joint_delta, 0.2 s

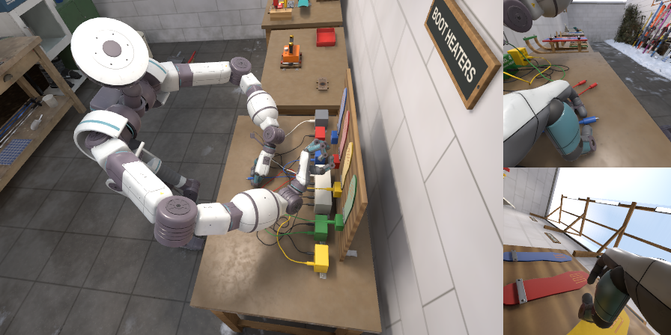R joints 120 41 -123 84 -94 -65 137, 921 -117 314, 91 38 15, -36 58 73, 11, tips 24 36 134, 26 80 135, 9 55 93. L joints 99 36 -96 98 117 -52 -26, 563 -37 -1, -49 -8 -87, -17 99 0, 11, tips 25 -36 133, 26 -80 135, 9 -54 93. Torso joints 444. Base. Camera 802 -835 1127, -17 60 -78, 98 14 -11

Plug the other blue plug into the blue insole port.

R500499500500500501500500t500500500i500500500m500500500 L498499500499499501498501t499500500i500500500m500500500 B500500500
